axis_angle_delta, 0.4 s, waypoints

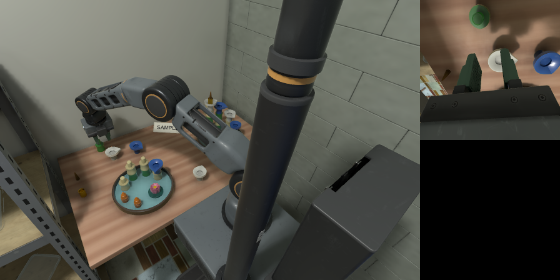R 635 248 100, 20 0 -98, 0 -100 0, 32. Base. Camera -175 357 704, 59 -48 -65, -61 -79 4

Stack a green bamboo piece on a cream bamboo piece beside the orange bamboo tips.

position: 5.0 0.9 -1.6; rotation: 0.03 -1.00 0.00 3.1
base: 0.0 0.0 0.0
